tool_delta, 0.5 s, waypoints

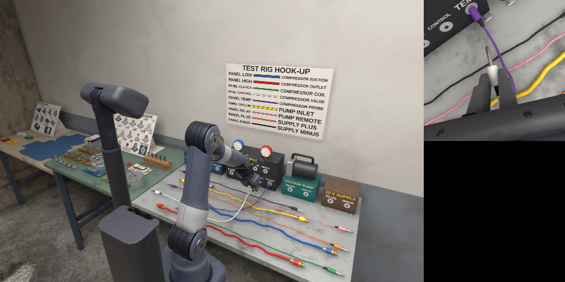R 193 737 1062, 37 87 32, 65 0 -76, 13. Base. Camera 1643, -1 41 91, 100 3 0

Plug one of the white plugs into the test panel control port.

R534452557517500470487
